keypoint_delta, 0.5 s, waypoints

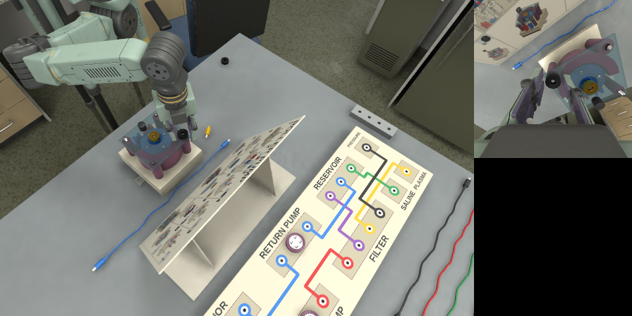R -122 642 418, 0 100 0, -95 0 -30, 35. Base. Camera 783, 2 88 47, 100 -3 0

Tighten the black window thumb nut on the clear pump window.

R499500500479500529524500470 B500500500
